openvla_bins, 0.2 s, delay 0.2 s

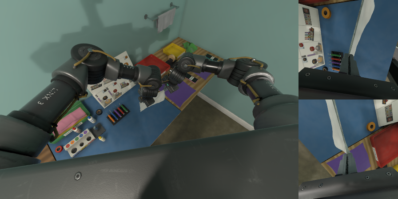R 114 -74 777, -17 27 95, -52 -84 14, 3. L -33 8 728, -17 27 95, 52 84 -15, 3. Camera 845, 0 -51 -86

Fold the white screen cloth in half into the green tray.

127 125 124 131 129 132 12 126 123 125 131 129 132 4
